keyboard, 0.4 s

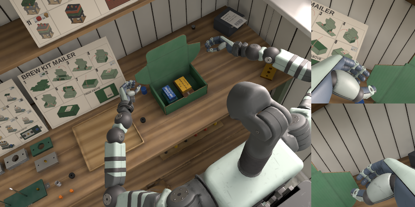R 112 1005 877, -96 27 -10, -11 -1 99, 18, tips 12 24 104, 18 55 105, 3 55 105, -10 56 102. L -215 1012 703, 61 29 74, 77 1 -64, 21, tips 12 -23 104, 18 -56 105, 3 -56 105, -10 -57 102. Base. Camera 2030, -11 85 51, 99 13 0

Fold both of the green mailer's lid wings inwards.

R> a6 r5 w20 q9 l2 z12 thumb 0 -5 0 index 0 5 0 middle 0 4 0 ring 0 5 0 L> a14 r5 w16 k1 e8 j1 z9 thumb -1 3 0 index 0 -3 0 middle 0 -3 0 ring 0 -3 0
